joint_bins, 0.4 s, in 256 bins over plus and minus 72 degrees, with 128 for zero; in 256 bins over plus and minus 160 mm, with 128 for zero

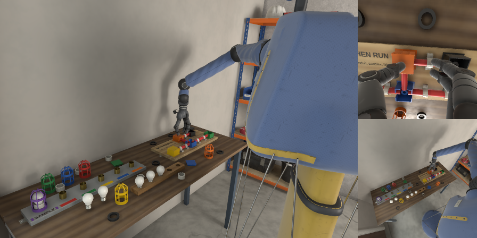R joints 87 76 -121 95 -57 -2 -136, 577 -679 76, -1 2 -100, -44 -90 -1, 62, tips 0 -41 174, 15 43 178, -15 43 178. Torso joints 912. Base. Camera 239 964 744, 21 -92 -32, -97 -23 5

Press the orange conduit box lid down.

133 130 126 131 125 128 129 118 128 125 129 128 128 128 128 128 128 127 128 128 128
